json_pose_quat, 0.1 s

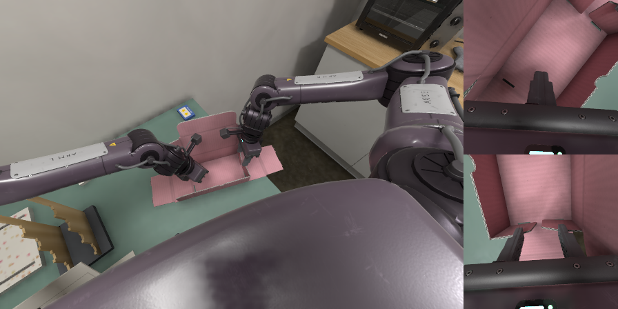R 402 -215 902, 1 16 -99, 99 -17 -2, 52. L 418 -59 892, 13 -38 -92, -91 -42 4, 0. Base. Head -26 60. Camera 114 -29 1514, 45 -22 -87, -43 -90 0
{"right": {"position": [0.402, -0.215, 0.902], "rotation": [0.058, -0.763, -0.641, -0.054], "gripper": 0.052}, "left": {"position": [0.418, -0.059, 0.892], "rotation": [0.127, 0.827, -0.524, 0.158], "gripper": 0.000}, "base": [0.000, 0.000, 0.000], "head": [-0.450, 1.050]}

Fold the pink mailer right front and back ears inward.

{"right": {"position": [0.405, -0.212, 0.894], "rotation": [0.047, -0.771, -0.632, -0.064]}, "left": {"position": [0.416, -0.027, 0.909], "rotation": [0.133, 0.871, -0.442, 0.166]}}
